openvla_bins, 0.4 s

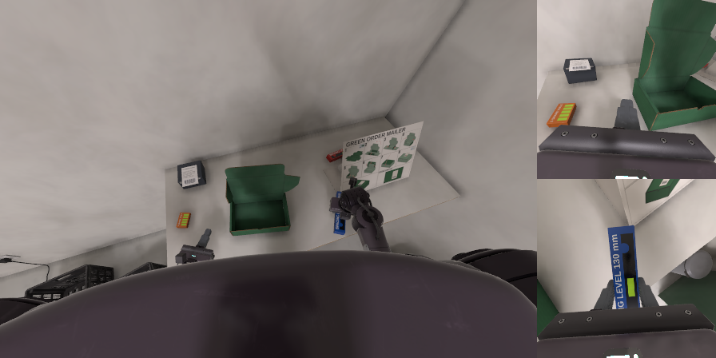R 304 139 756, 16 37 92, 96 15 -23, 38. L -239 212 706, 16 -65 75, 99 14 -9, 0. Base. Head -5 59. Camera 1635, 0 -52 -86

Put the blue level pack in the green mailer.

76 129 124 128 91 49 73 128 128 128 128 128 128 1 128 128 128 128 128
